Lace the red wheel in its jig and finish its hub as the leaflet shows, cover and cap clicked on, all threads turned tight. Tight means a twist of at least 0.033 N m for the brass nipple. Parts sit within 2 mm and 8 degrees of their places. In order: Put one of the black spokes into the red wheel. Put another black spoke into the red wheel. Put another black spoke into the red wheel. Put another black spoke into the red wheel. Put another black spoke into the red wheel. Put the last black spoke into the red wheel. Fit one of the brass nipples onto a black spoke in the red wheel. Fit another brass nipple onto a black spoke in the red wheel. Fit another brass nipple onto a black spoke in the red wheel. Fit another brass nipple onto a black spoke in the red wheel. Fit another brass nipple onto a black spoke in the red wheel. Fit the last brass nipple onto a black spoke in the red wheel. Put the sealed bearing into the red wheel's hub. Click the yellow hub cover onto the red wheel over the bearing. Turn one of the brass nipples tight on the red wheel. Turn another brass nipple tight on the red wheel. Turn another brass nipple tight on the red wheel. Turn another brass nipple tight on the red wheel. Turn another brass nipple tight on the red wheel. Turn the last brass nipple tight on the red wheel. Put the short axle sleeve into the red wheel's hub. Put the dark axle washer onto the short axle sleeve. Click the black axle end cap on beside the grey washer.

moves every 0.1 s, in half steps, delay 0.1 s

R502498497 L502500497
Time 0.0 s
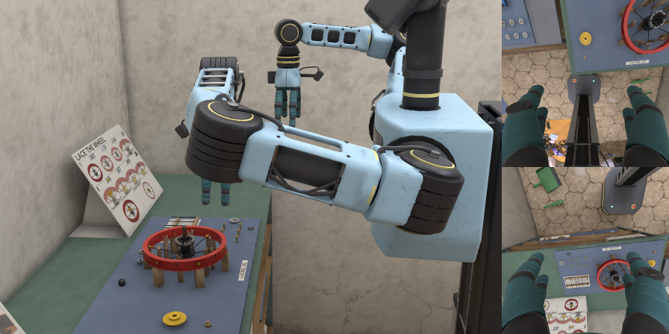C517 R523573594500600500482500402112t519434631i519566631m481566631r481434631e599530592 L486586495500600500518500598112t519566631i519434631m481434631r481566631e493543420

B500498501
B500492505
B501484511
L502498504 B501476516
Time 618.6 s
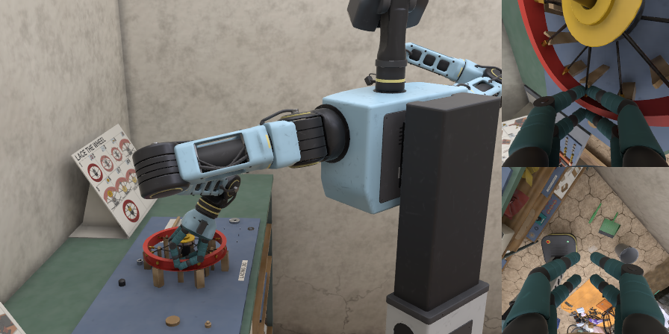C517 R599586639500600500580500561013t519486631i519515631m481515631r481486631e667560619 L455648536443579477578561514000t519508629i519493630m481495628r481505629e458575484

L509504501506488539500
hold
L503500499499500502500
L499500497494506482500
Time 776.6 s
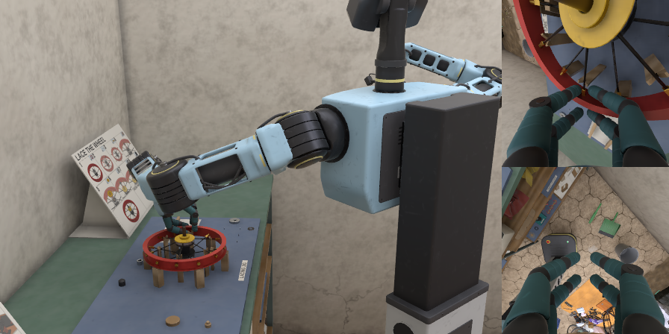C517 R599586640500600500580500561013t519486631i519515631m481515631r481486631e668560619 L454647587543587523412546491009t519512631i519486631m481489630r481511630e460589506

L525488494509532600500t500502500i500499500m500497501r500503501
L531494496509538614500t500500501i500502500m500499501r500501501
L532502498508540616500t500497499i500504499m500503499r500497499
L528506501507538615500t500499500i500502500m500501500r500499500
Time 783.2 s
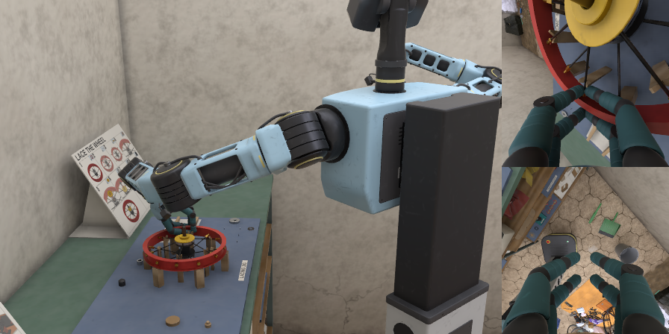C517 R599586640500600500580500561013t519486631i519515631m481515631r481486631e667560619 L454648588554581522419558487000t519506630i519492631m481495629r481505630e461590511

hold
hold
hold
Lt500487494i500523487m500519489r500480489
Lt500494498i500511495m500509496r500491496
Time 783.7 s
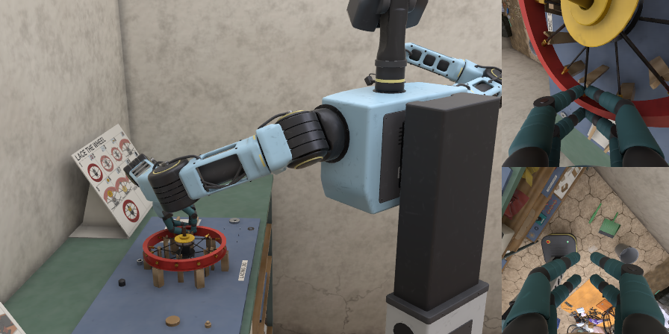C517 R599586640500600500580500561013t519486631i519515631m481515631r481486631e668560619 L454648588550584523416553489000t519506630i519492631m481495629r481505630e460589508

Lt500501500i500499500m500499500r500501500
Lt500502500i500497500m500497500r500503500
Lt500503500i500496500m500497500r500504500
hold
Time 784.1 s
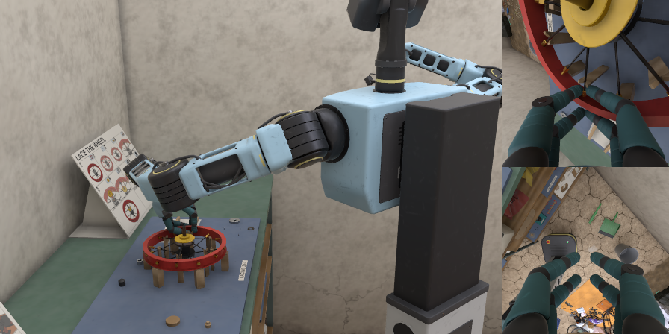C517 R599586640500600500580500561013t519486631i519515631m481515631r481486631e668560619 L454648588550584523416553489004t519509631i519489631m481492630r481508630e460589508

hold
hold
hold
L502494497501502510500
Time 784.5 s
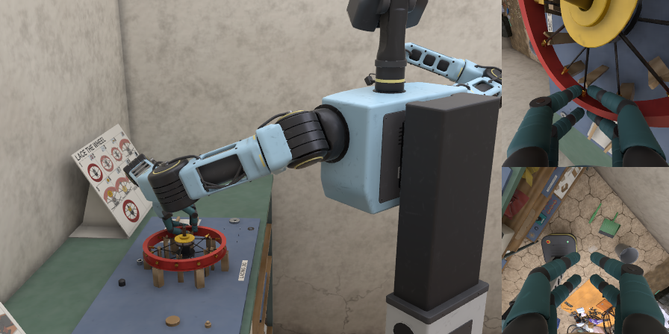C517 R599586639500600500580500561013t519486631i519515631m481515631r481486631e668560619 L454648588550584523416553489006t519510631i519488631m481491630r481510630e460589508

L501488494503506521500t500501500i500498500m500499500r500501500
L506484494504514547500t500503500i500497500m500497500r500503500
L513484494506524574500t500503500i500498500m500496501
L523488493507532599500t500503500i500499500m500496501r500503501
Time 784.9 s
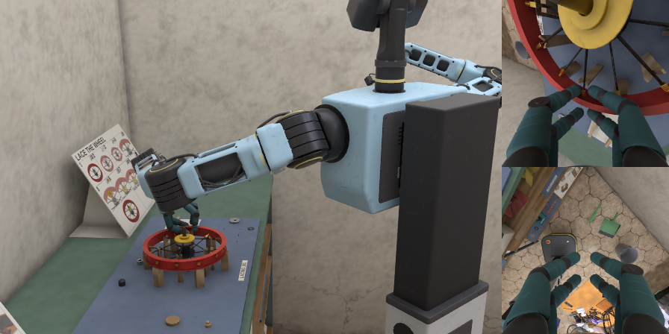C517 R599586640500600500580500561013t519486631i519515631m481515631r481486631e668560619 L454647587530593521405532496011t519512631i519485631m481489630r481512630e459586502

L529494495508538613500t500501500i500502500m500498501r500501501
L531500496508540616500
L529506499507540615500t500499500
L524510503504534599500
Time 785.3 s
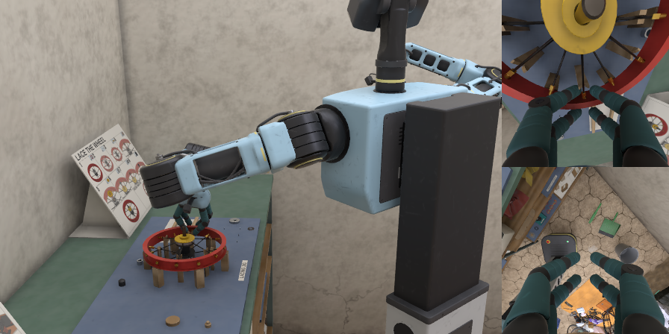C517 R600586639500600500580500561013t519486631i519515631m481515631r481486631e667560619 L457647586478594524405474516010t519513631i519487631m481487631r481513631e458584498

L517512503503526579500
L510512504503516556500
L503510502502510534500t500498500i500502500m500502500r500498500
L502506501500504519500i500504499m500504499r500495499
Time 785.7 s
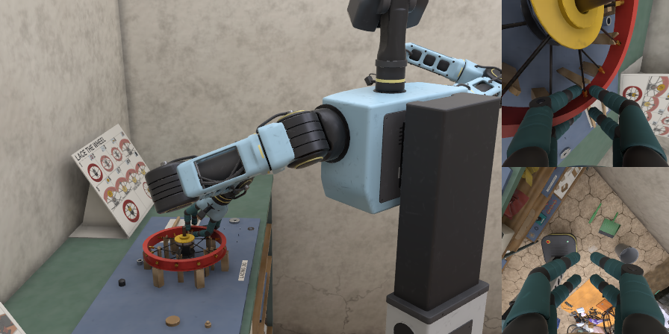C517 R599586640500600500580500561013t519486631i519515631m481515631r481486631e667560619 L458648587442575532430434527008t519512631i519488631m481487631r481513631e460589502

Lt500498499i500505498m500505498r500494498
Lt500498499i500505498m500505498r500494498
hold
Lt500498500
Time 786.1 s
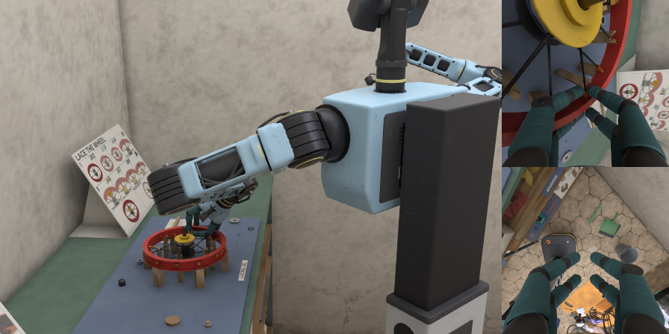C517 R600586640500600500580500561013t519486631i519515631m481515631r481486631e667560619 L459649587439573532433432528003t519510630i519491630m481492629r481507630e460590502

hold
hold
hold
Lt500497499i500506498m500504499r500496498
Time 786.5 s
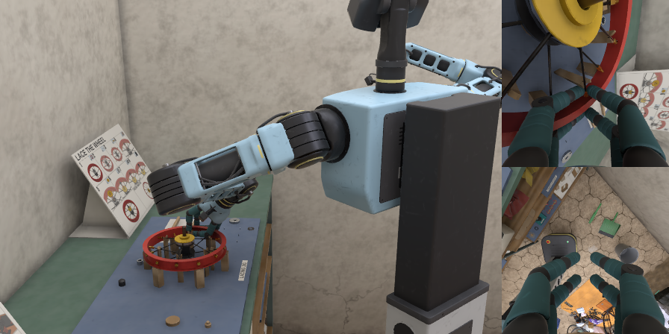C517 R600586640500600500580500561013t519486631i519515631m481515631r481486631e667560619 L459649587439573532433432528002t519509630i519491630m481492629r481507630e460590502

Lt500495497i500509496m500508497r500492496
L498500499502500497500t500494497i500510496m500508497
L498498499501496484500m500508497
L496496500500490469500
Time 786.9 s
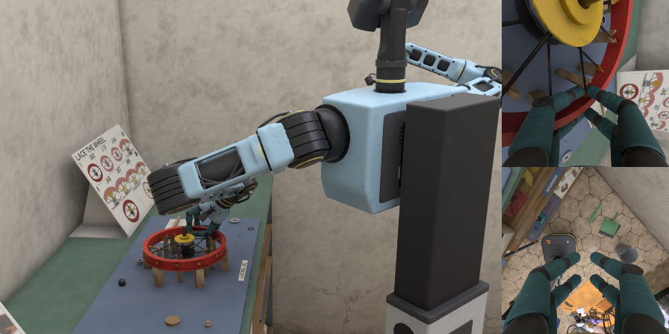C517 R600586640500600500580500561013t519486631i519515631m481515631r481486631e667560619 L458649587441574532431433528000t519509630i519492630m481494629r481506629e460589502

L491494499500484451500
L488492500501480434500r500492497
L488492500501478426500t500494498i500511495m500509496r500491496
L486492500501476423500t500492497i500513494m500512494r500488494
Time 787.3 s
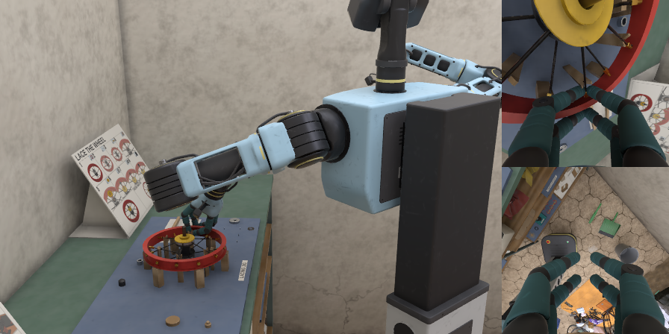C517 R600586640500600500580500561013t519486631i519515631m481515631r481486631e667560619 L457648588466590527410461519000t519509630i519493630m481494629r481506629e459586499

L484494499498476423500t500490496i500516493m500514493r500486493
L484496499496474422500t500488495i500518491m500516491r500483491
L484498499496476422500t500487493i500521488m500518489r500481489
L484500499496476422500i500523486m500520488r500480488
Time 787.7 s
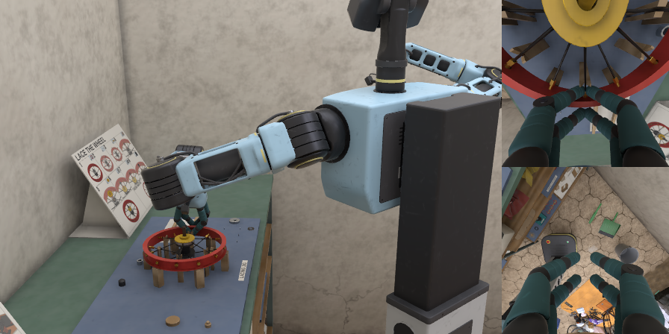C517 R600586640500600500580500561013t519486631i519515631m481515631r481486631e667560619 L456648588501597522400499507000t519508630i519492630m481494629r481505629e458585499

L484502499496476422500
L485502498494474423500t500488494
L485504498493476425500
L488506497490478428500
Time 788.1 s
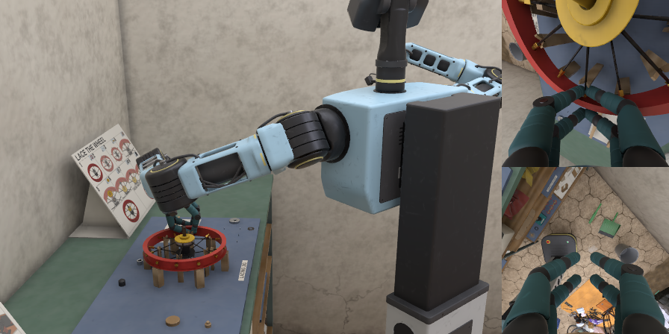C517 R600586639500600500580500561013t519486631i519515631m481515631r481486631e668560619 L454648588541588522411544492000t519507629i519492630m481495629r481505629e460588504

L489506498493482439500
L492506497493486454500
L495504497497492475500
L498502496499498494500
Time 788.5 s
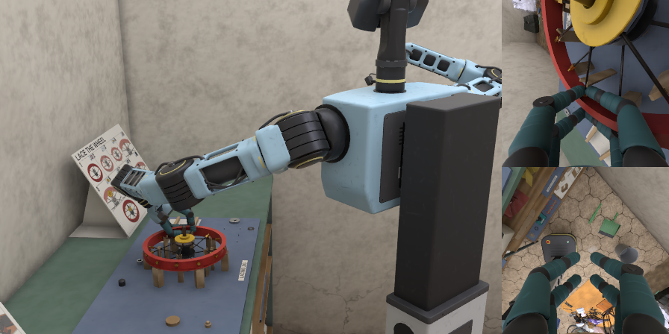C517 R600586640500600500580500561013t519486631i519515631m481515631r481486631e667560619 L453648588567570524432571481000t519507629i519493630m481495629r481505629e463591515

L501500498503504514500
L504498498505508529500
L506496499506512539500
L506494499506512539500
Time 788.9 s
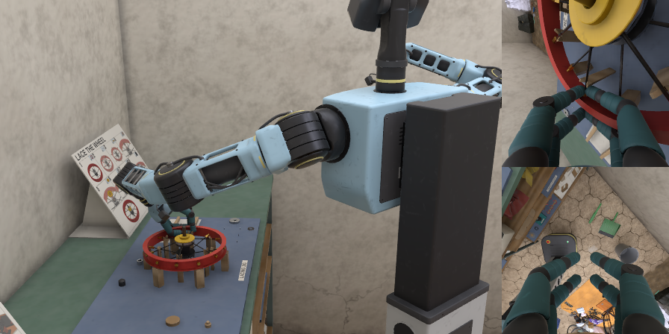C517 R600586639500600500580500561013t519486631i519515631m481515631r481486631e667560619 L454648588558578523423562484000t519507629i519492630m481495629r481505629e461590511

hold
L501498498502504513500
hold
hold
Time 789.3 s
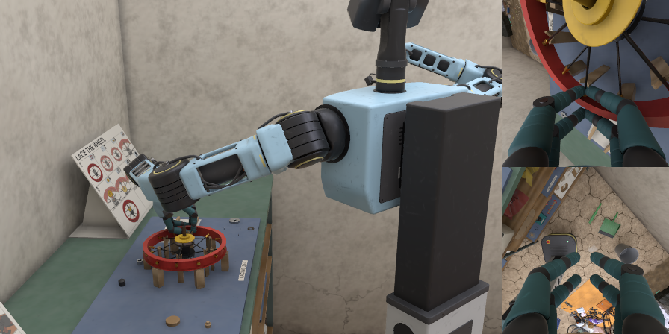C517 R599586640500600500580500561013t519486631i519515631m481515631r481486631e667560619 L454648588550584523416553488000t519507629i519493630m481495629r481505629e460589508

hold
Lt500492497i500516492m500513493r500487493
Lt500498499i500504498m500503498r500497498
Lt500502500i500498500m500498500r500502500
hold
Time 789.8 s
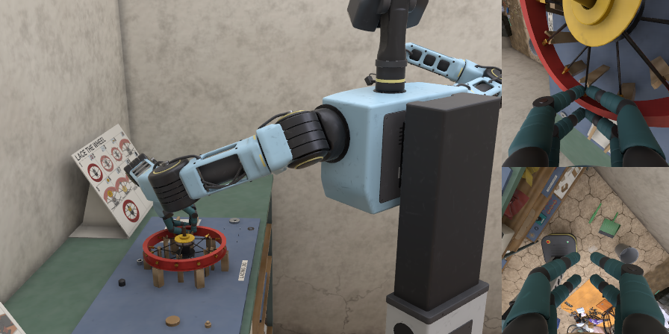C517 R600586639500600500580500561013t519486631i519515631m481515631r481486631e667560619 L454648588550584523416553488000t519508630i519491630m481494629r481506629e460589508

hold
hold
L501498498501502503500t500499500
L500492496503504514500
L503486492503510533500t500501500i500499500m500499500r500501500
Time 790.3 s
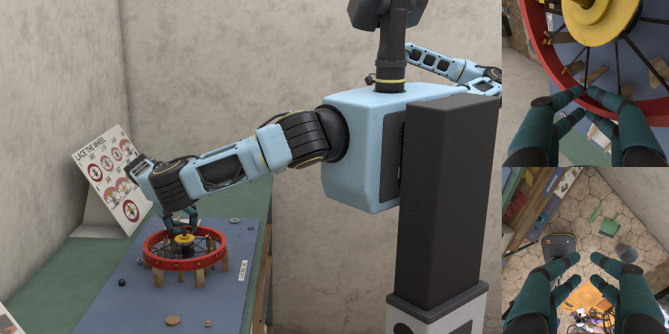C517 R599586640500600500580500561013t519486631i519515631m481515631r481486631e668560619 L454648588549584522416552489003t519509629i519490630m481492629r481507629e460589507

L510484492507518561500
L519486493507528587500r500501500
L528490494509536607500
L531496496508540616500t500499500i500502500m500501500r500499500
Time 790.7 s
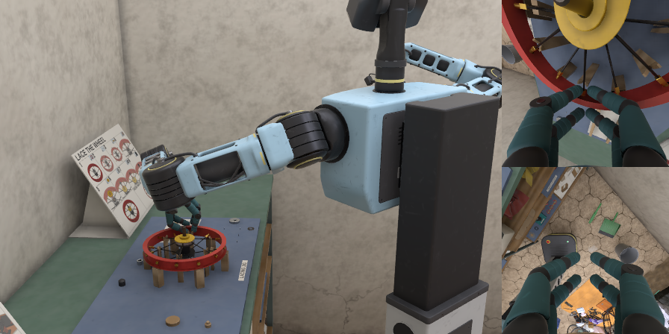C517 R599586640500600500580500561013t519486631i519515631m481515631r481486631e668560619 L454647587524595522403525498005t519510629i519488631m481491629r481508629e459585501

L532502498505540616500t500500501i500499500m500499501r500502501
L528510501505536609500t500501501m500497501r500503501e505516519
L520512503503528589500t500502501m500497501
L511512505503520568500
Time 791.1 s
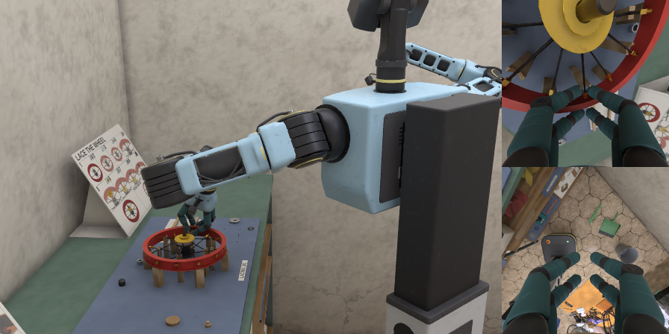C517 R600586640500600500580500561013t519486631i519515631m481515631r481486631e667560619 L458647586459587528415452522006t519510630i519488631m481490630r481510630e459586500

L505510503501512543500
L502508501500508526500
Lt500498500i500504499m500503499r500496499
L500502500
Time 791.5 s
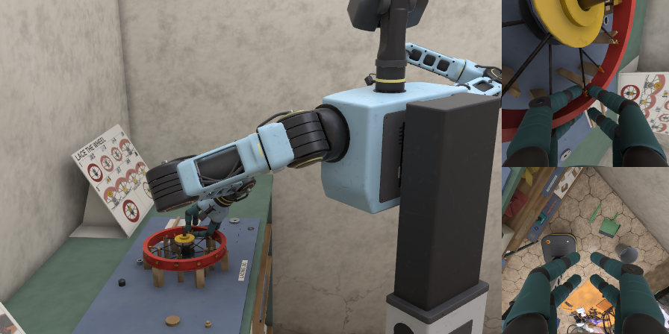C517 R600586640500600500580500561013t519486631i519515631m481515631r481486631e667560619 L458648587441574532431433527007t519511630i519488630m481489630r481511630e460588502

Lt500498499
Lt500498499i500503499m500503499
Lr500498500
Lm500502500
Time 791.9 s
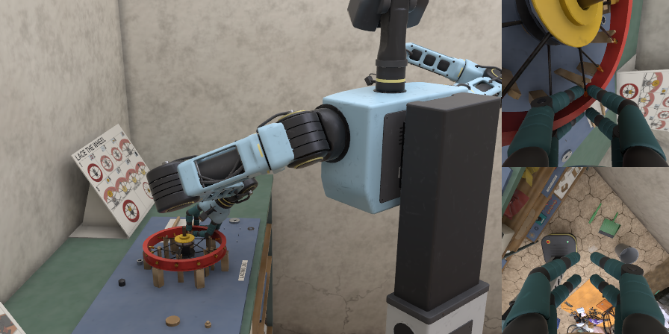C517 R600586640500600500580500561013t519486631i519515631m481515631r481486631e667560619 L459648587440573533432432528003t519510630i519491630m481492629r481508630e460588503

hold
hold
Lt500496499i500506498m500505498r500496498
Lt500491497i500514494m500513494r500488494
Lt500487494i500520490m500519490r500482490
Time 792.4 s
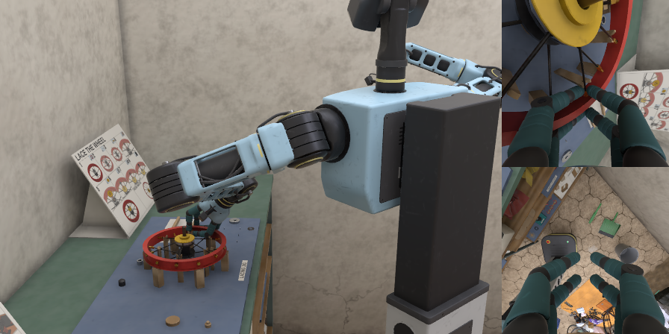C517 R600586639500600500580500561013t519486631i519515631m481515631r481486631e667560619 L459648587440573533432432528002t519509630i519491630m481493630r481507630e460588503

Lt500492497i500513494m500512494r500488494
L501500498501498498500t500496498i500508497m500506497r500494497
L498498499500496486500
L496496500500490469500
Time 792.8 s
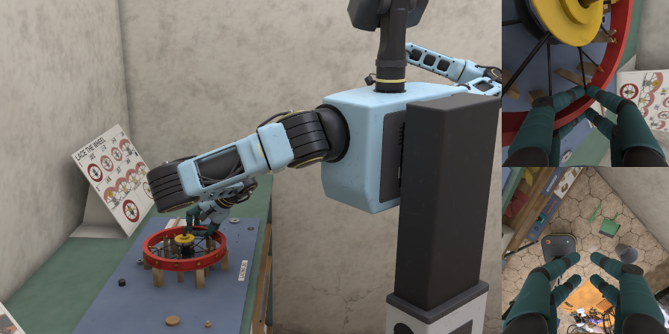C517 R600586640500600500580500561013t519486631i519515631m481515631r481486631e667560619 L459649588440573532432432528000t519508630i519492630m481494629r481506629e460588503

L490494501500484451500
L488492500501480434500
L486492500500478427500t499494498i500509496m500508496r500491496
L486494500501476423500t499492497i500512494m500510495r500489494
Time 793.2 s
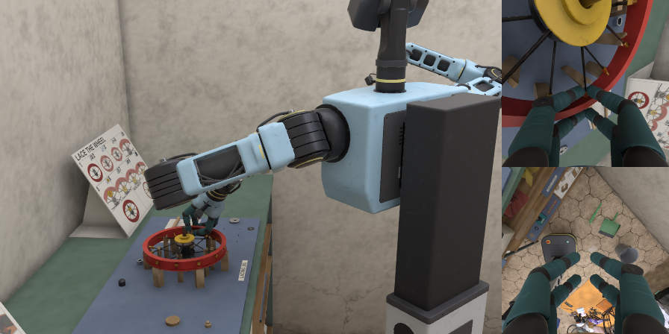C517 R600586640500600500580500561013t519486631i519515631m481515631r481486631e667560619 L458648588457586528416451522000t519509630i519492630m481494629r481506629e459586501

L484496499499476422500t500491496i500514492m500513493r500486493
L484496499499476422500t500489495i500517491m500515492r500484492
L484498499496476422500t500488494i500519489m500517490r500482490
L484498499496474422500t500487494i500521488m500519489r500481489
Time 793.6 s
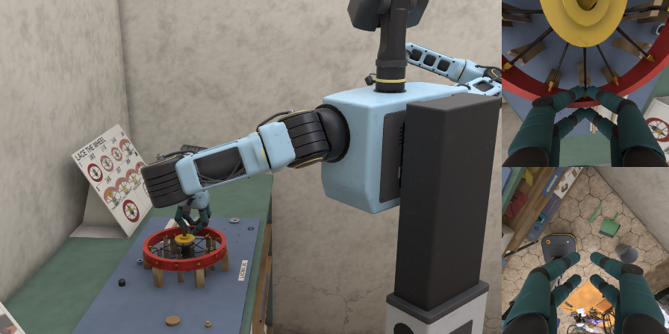C517 R600586640500600500580500561013t519486631i519515631m481515631r481486631e668560619 L456648588496597523401494509000t518508630i519493629m481495629r481506629e458584499

L484502499495474424500
L485504498494476423500
L485506498494476423500t500488494
L488506497492478426500
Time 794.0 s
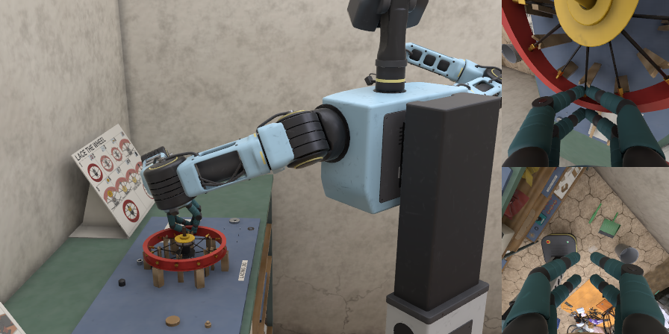C517 R600586639500600500580500561013t519486631i519515631m481515631r481486631e668560619 L455648588536591522408539493000t518507629i519492630m481495629r481505629e459587504

L489508498493482439500
L492506497495486455500
L495504497497492475500
L499502497499498494500
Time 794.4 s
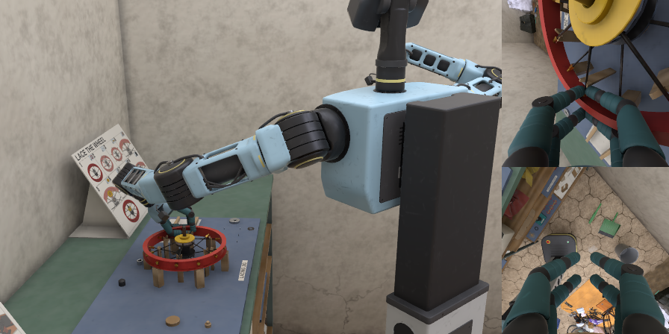C517 R600586640500600500580500561013t519486631i519515631m481515631r481486631e668560619 L454649588565572524431570482000t518507629i519492630m481495629r481505629e462591515

L501500498500504514500
L504498498505508529500
L506496499506512539500
L506494499506512539500
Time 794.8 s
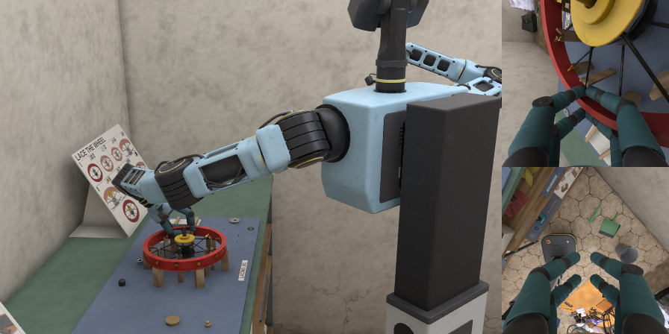C517 R600586639500600500580500561013t519486631i519515631m481515631r481486631e667560619 L454648588561576524426565483000t518507629i519492630m481495629r481505629e461590511

hold
L501498498502504513500
hold
hold
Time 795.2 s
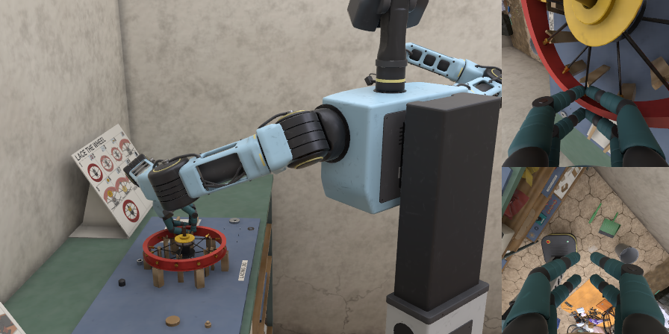C517 R599586639500600500580500561013t519486631i519515631m481515631r481486631e667560619 L454648588550583523416553488000t518507629i519492630m481495629r481505629e460588508

hold
Lt500492496i500514492m500512493r500487493
Lt500498500i500504499m500503499r500497499
Lt500502500i500498500m500498500r500502500
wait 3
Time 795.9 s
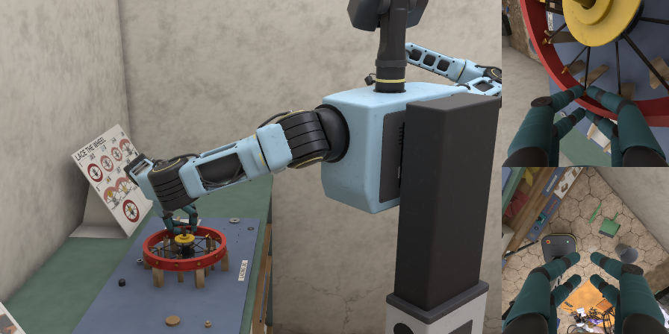C517 R599586639500600500580500561013t519486631i519515631m481515631r481486631e667560619 L454648588550584523416553488003t518509630i519490630m481493629r481507629e460588508

L502498497501502503500
L501492494502506515500
L503488492503510533500t500501500i500499500m500499500r500501500
L509484494507520561500
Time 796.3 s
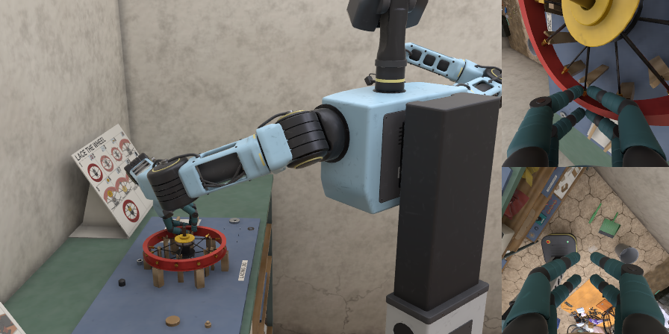C517 R599586640500600500580500561013t519486631i519515631m481515631r481486631e668560619 L454648588548585523415551489004t518509629i519490630m481492629r481508629e460588507

L519486493507528587500
L526490495509536607500
L531496496508538616500t500503502i500499501m500496502r500504502
L532502498505540616500
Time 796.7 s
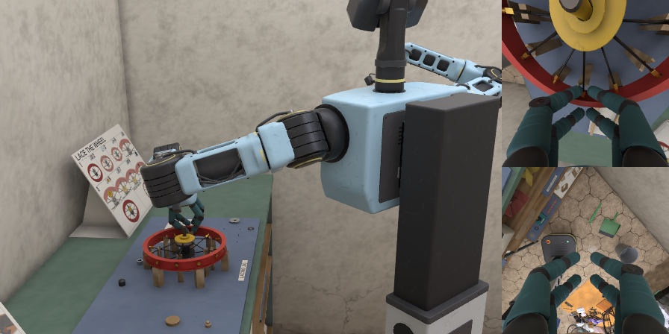C517 R599586639500600500580500561013t519486631i519515631m481515631r481486631e668560619 L455646586501598522400500507005t518510630i519489630m481491629r481509629e458583498

L528508501505536609500t500502501m500496502
L520512503503530589500
L511512505503520568500
L505510503501512543500
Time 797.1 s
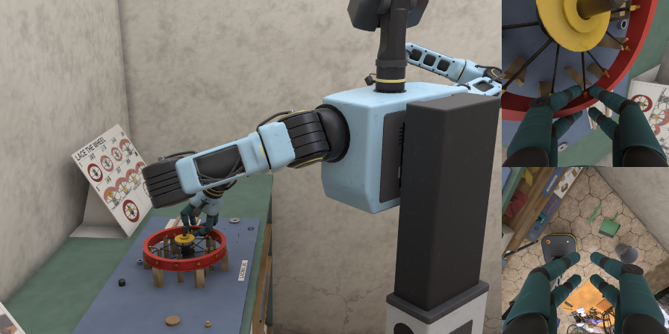C517 R600586640500600500580500561013t519486631i519515631m481515631r481486631e667560619 L458647587454584529418447524009t518513631i519488631m481488631r481512631e459585500

L503508502500506526500t500499500i500501500m500502500r500498500
Lt500497499i500505498m500506498r500494498
hold
Li500504499
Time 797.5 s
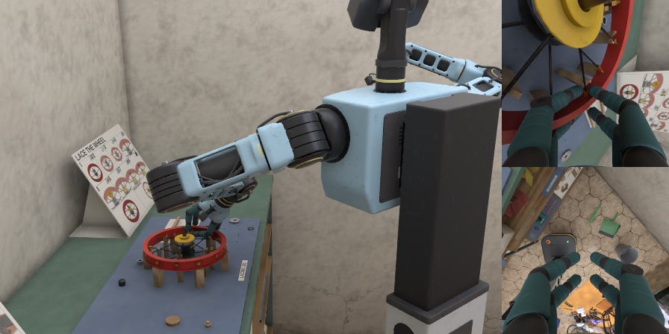C517 R599586639500600500580500561013t519486631i519515631m481515631r481486631e667560619 L459648587440573533432432527006t519511631i519490630m481489631r481511631e460588503

hold
Lt500499500
hold
Lt500498500
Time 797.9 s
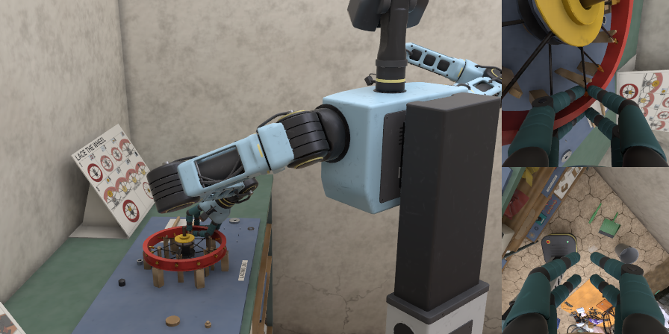C517 R600586639500600500580500561013t519486631i519515631m481515631r481486631e667560619 L459648587440573532432432528002t519510630i519492630m481492630r481507630e460589503

hold
hold
Lt500498499i500503499m500503499r500497499
Lt500493497i500510495m500510496r500491496
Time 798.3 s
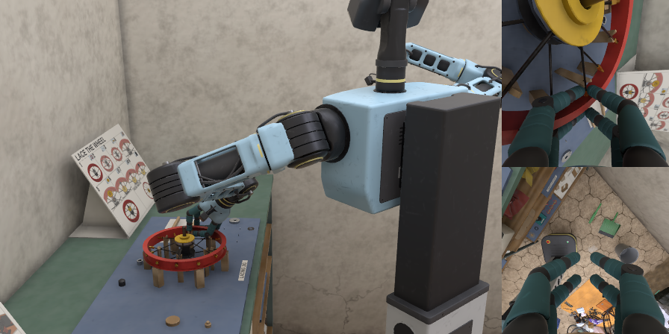C517 R600586639500600500580500561013t519486631i519515631m481515631r481486631e667560619 L459649587440573532432432528002t519510630i519492630m481492630r481507630e460589503

Lt500488494i500518490m500517491r500483491
Lt500486493i500521488m500520489r500480489
Lt500492497i500513494m500512494r500487494
L498498499500498493500t500496499i500508497m500507497r500493497
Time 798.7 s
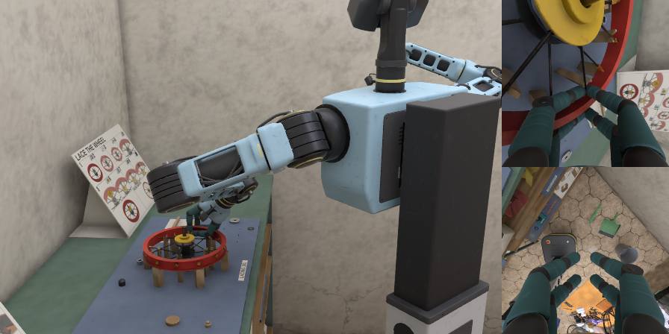C517 R599586640500600500580500561013t519486631i519515631m481515631r481486631e667560619 L459649588440573532432432528000t519508629i519493629m481495629r481505629e460589503

L496496500501496479500
L493494500501490461500
L488494500501484442500t499494497i500510495m500509495r500491495e490470482
L487494499499478429500t499492496i500513494m500512494r500488494
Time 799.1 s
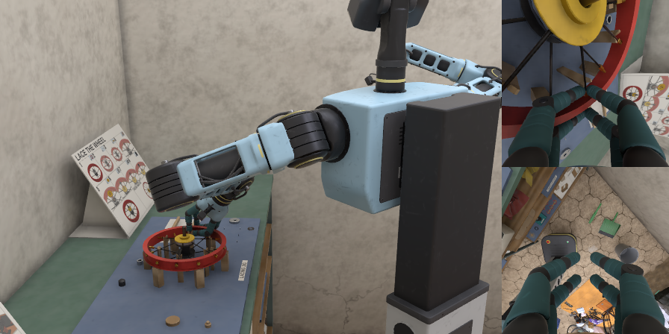C517 R600586640500600500580500561013t519486631i519515631m481515631r481486631e667560619 L458648588447579531425439526000t519509630i519493630m481494629r481506629e459587502

L486494500498476423500t500490495i500515492m500514492r500486492
L484494499499476422500t500489495i500517491m500516491r500484491
L484494499499474422500t500488494i500520489m500518489r500481489
L484496499499474422500t500487494i500521488m500520489r500480489
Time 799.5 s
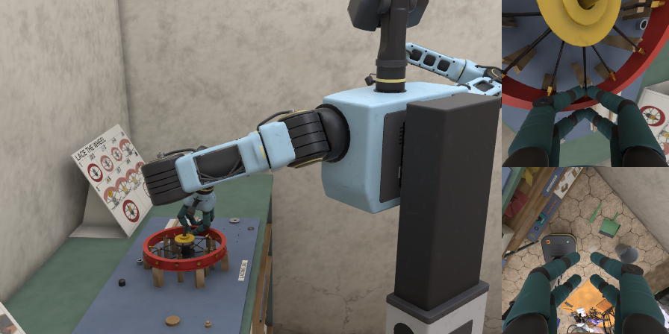C517 R600587640500600500580500561013t519486631i519515631m481515631r481486631e668560619 L457648588481595524404477515000t518508629i519493629m481494629r481505629e458583499

L484498499496474422500
L484500499496476422500
L484502499494476423500
L485504498494476423500
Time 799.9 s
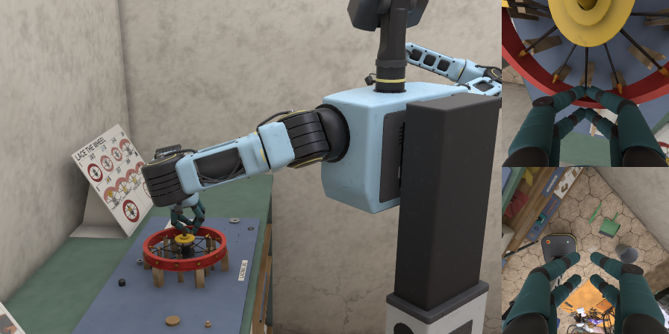C517 R600586640500600500580500561013t519486631i519515631m481515631r481486631e668560619 L455648588522595522403522500000t518508629i519493629m481495629r481505629e458584501

L485506498491476424500
L488508497493478432500
L492506497493484446500
L495504497496490465500
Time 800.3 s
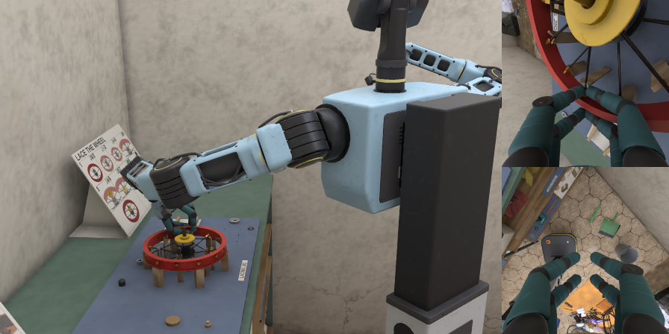C517 R600586640500600500580500561013t519486631i519515631m481515631r481486631e668560619 L454648588558578523423562485000t518507629i519492630m481495629r481505629e461589512

L497502498
L499502497500500504500
L504500498502506523500
L506498499507510535500
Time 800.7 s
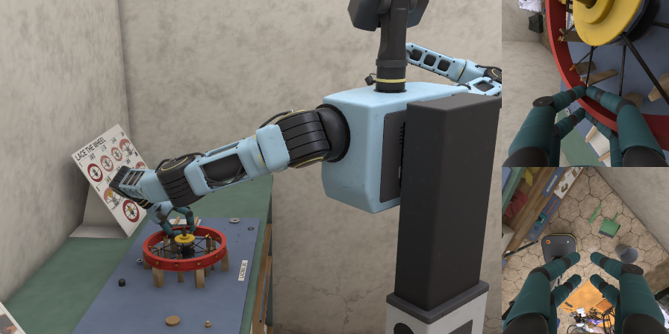C517 R600586640500600500580500561013t519486631i519515631m481515631r481486631e668560619 L454648588567570524432571480000t518508630i519493630m481495629r481505629e463590517

L506494499508512540500
L506494499506510532500
L503496499505506519500i500522487
Lt500489494m500519489r500481489
